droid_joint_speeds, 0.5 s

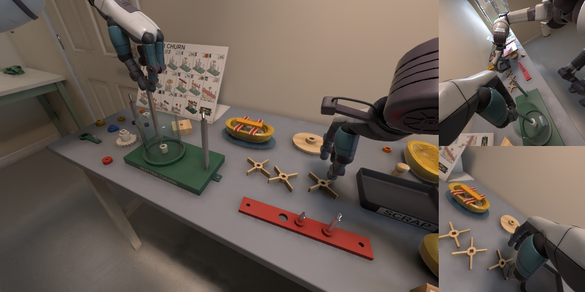R joints 148 44 -101 128 67 -77 83, 661 -61 83, 0 -1 -100, 100 9 0, 46, tips 21 25 153, 33 91 155, 9 91 154. L joints 15 103 45 110 137 -81 -49, 559 379 238, 1 0 -100, -17 99 0, 0, tips 22 -44 153, 25 -67 155, 9 -56 78. Torso joints 262. Base. Camera 260 39 374, 71 36 -61, 45 -89 0

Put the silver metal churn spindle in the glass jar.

[-0.13, -0.01, -0.10, 0.04, -0.21, 0.04, 0.12, 0.62, 0.000, 0.000, 0.000, 0.000, 0.000, 0.000, 0.000, 0.000, 0.000, -0.01, -0.05, -0.03, 0.06, -0.08, 0.06, -0.01, 1.00, 0.000, 0.000, 0.000, 0.000, 0.000, 0.000, 0.000, 0.000, 0.000, -0.002, 0.000, 0.000, 0.000]
